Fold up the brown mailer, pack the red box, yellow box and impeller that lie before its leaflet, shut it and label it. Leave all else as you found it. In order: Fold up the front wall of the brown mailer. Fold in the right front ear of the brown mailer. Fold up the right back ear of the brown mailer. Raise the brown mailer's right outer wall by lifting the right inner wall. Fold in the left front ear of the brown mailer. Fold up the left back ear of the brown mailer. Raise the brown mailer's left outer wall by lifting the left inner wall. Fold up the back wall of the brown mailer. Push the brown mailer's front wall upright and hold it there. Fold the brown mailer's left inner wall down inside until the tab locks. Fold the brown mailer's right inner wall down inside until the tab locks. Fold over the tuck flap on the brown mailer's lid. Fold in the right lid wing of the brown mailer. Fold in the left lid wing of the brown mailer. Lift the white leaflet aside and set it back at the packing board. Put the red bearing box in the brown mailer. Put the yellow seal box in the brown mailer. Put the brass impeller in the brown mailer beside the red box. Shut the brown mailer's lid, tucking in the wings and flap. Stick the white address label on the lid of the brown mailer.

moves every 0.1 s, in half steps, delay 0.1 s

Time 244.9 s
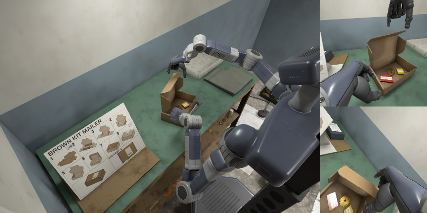C549 R522682473504600499409504541058t514497624i515597626m506544574r490540566l478539560e619654466 L529716422529583548582505443018t515480624i515437626m507457574r490460566l479461559e533724320

Lt500489500
Lt500499499i500503499
Lt501492498i502510497m500500498r500500499l500500499
Lt500497500i500501500m499500500r500500501l500500501
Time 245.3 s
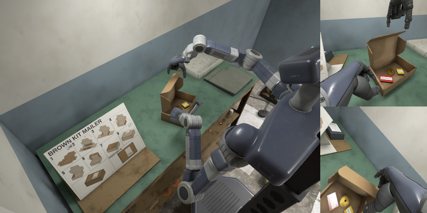C549 R522682473504600498409504541058t514497624i515597626m506544574r490540566l478539560e619654466 L529717423529583548582505443008t515473624i516441625m507457574r490460566l479461559e532724320

Lt501490498i501507498m500500499r500500499l500500499
R504498498 Lt501484495i502513494m500500497r500500497l501500497
Lt500501500i500497500m500500501r500500501l501500500
Lt499505502i498490503r500500501l500500501
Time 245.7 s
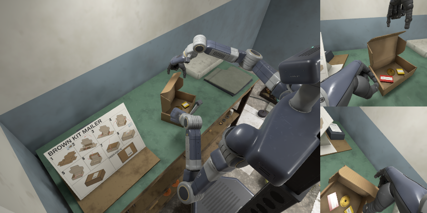C549 R523682473504600498409504541058t514497624i515597626m506544574r490540566l478539560e620654466 L529717423529583548582505443000t516462622i517449622m506457572r490460564l479461558e532724320

Lt499506503r500500502
hold
Rt501499500i501502500m500500505r500500501
Rt501496500i503505500m499503521r500499514l501499504
